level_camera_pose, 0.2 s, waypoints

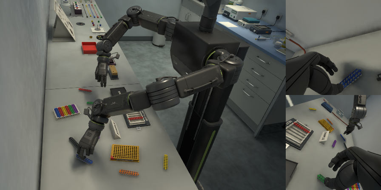R -135 683 1073, 0 100 0, 3 0 -100, 23, tips 13 22 104, 20 57 106, 5 57 105, -8 34 56, -18 33 50. L -145 753 638, 1 100 0, 44 0 90, 28, tips 13 -19 105, 20 -60 106, 5 -59 105, -8 -34 55, -18 -33 50. Base. Camera 810, 7 56 82, 99 -12 0
R466671518500600500503500400023t500500500i500500500m500500500r500500500l500500500 L464688409501600500544500590028t500500500i500500500m500500500r500500500l500500500 B500500500

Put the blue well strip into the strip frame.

Rt500501500r500500499l500500499 L464691409501600500544500590028r500501500
